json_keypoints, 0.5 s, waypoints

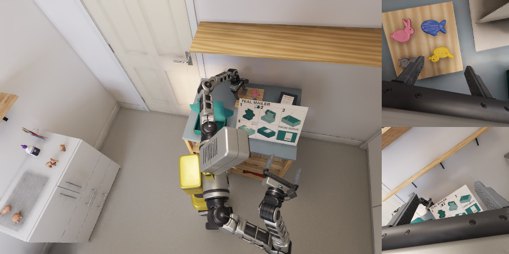R 352 -62 588, 50 86 -7, 81 -50 -31, 110. L 305 658 107, 27 -23 -93, -68 -74 -2, 81. Base. Camera 100 -335 1506, -12 48 -87, 98 -6 -17
{"right": {"points": [291.7, -165.5, 596.9, 299.5, -29.7, 608.4, 404.8, -94.5, 568.3]}, "left": {"points": [272.6, 685.4, 218.7, 271.5, 620.7, 105.8, 339.4, 694.8, 107.4]}, "base": [0.0, 0.0, 0.000]}

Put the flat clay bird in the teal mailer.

{"right": {"points": [291.2, -165.8, 596.9, 298.9, -30.0, 608.5, 404.3, -94.8, 568.5]}, "left": {"points": [273.3, 688.6, 206.8, 270.1, 623.2, 94.3, 338.5, 697.0, 94.5]}, "base": [-0.1, 0.0, 0.000]}
